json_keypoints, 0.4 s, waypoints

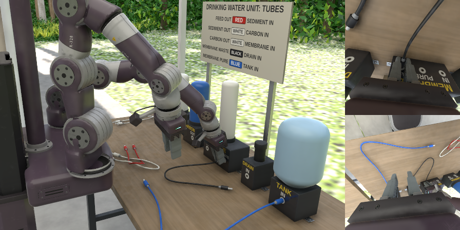R 269 -280 252, 22 20 -95, -4 98 20, 28. L 596 -56 54, 32 1 -95, 0 100 1, 14. Base. Camera -117 -1023 636, 43 84 -32, 89 -45 2
{"right": {"points": [242.4, -304.4, 366.1, 269.4, -303.2, 246.7, 267.6, -256.5, 256.3]}, "left": {"points": [557.0, -56.3, 167.9, 595.8, -38.8, 54.4, 595.8, -72.5, 54.2]}, "base": [0.0, 0.0, 0.000]}

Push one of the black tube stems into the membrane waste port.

{"right": {"points": [242.2, -304.2, 366.1, 269.1, -303.0, 246.8, 267.3, -256.3, 256.4]}, "left": {"points": [568.2, -56.6, 169.2, 610.0, -46.3, 56.8, 610.0, -66.3, 56.7]}, "base": [0.1, 0.0, 0.000]}
